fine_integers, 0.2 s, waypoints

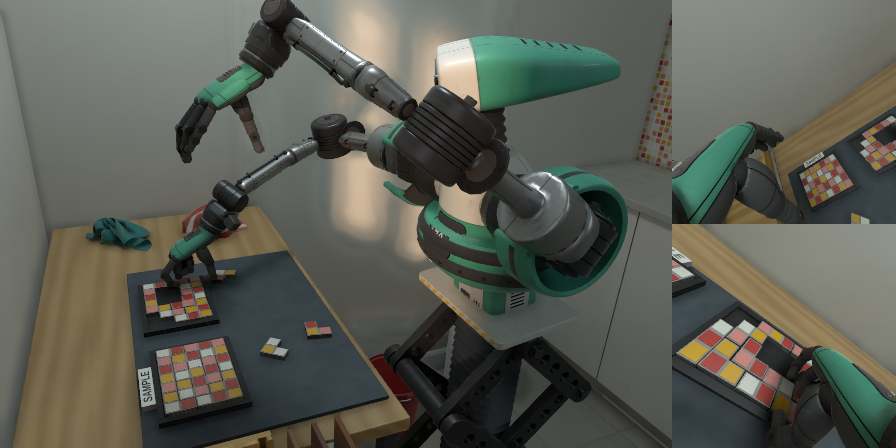R 529 -344 25, 0 6 -100, 100 0 0, 28, tips 16 18 107, 16 77 108, 7 45 63, -10 43 56, -22 42 51. L 489 -87 407, 0 0 -100, -100 0 0, 96, tips 15 12 123, 21 -106 124, 4 -106 125, -13 -107 122, -28 -104 102. Base. Camera 652 770 648, -36 -85 -39, -92 38 2
52942,-34435,2525,-21955,-21848,-679,2774,1639,1809,10710,1600,7676,10803,669,4491,6290,-1006,4313,5562,-2176,4157,5066,48936,-8713,40719,22224,-22187,-42,9600,1508,1199,12309,2109,-10567,12423,398,-10621,12529,-1253,-10688,12155,-2814,-10441,10220,0,0,0

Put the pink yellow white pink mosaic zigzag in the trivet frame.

52848,-34477,3334,-22094,-21894,-499,3252,1536,1351,11018,1500,8090,11154,669,4442,6535,-1012,4228,5753,-2155,4106,5265,48936,-8712,40717,22224,-22188,-40,9600,1508,1199,12309,2108,-10567,12423,398,-10621,12529,-1253,-10688,12155,-2814,-10441,10220,-15,15,0
